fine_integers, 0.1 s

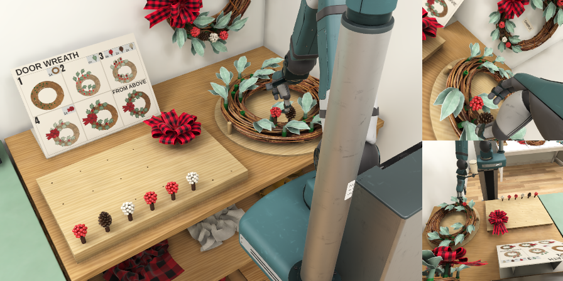R 501 -233 145, -4 -12 -99, 94 -34 0, 52, tips 15 14 124, 24 81 125, 6 80 125. Base. Camera -347 540 940, 66 -40 -64, -54 -84 -3
50113,-23291,14510,25061,17645,-1482,5185,1539,1365,12407,2396,8075,12520,636,8025,12550,0,0,0

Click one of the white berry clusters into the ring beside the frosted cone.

49526,-17533,14705,23949,18987,-1597,5171,1521,1369,12396,2446,8077,12530,663,7985,12541,-1,1,1
